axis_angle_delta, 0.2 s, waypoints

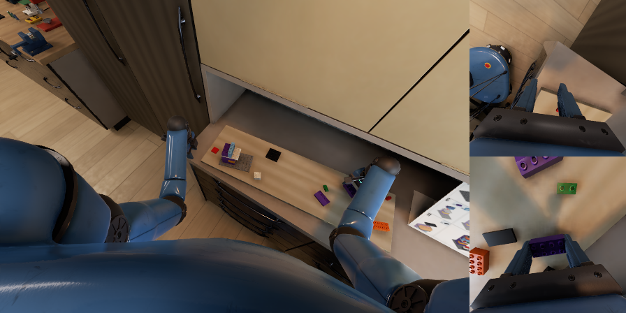R 509 -427 802, 0 -1 -100, 84 54 0, 62. L 518 332 823, 8 -2 -100, 100 0 8, 41. Base. Camera 96 15 1596, 50 12 -86, 23 -97 0

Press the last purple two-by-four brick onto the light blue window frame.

right position: 0.4 4.9 1.2; rotation: 0.13 0.08 0.99 0.9; gripper: 5.2
left position: 0.0 0.0 0.0
base: 0.0 0.1 0.0
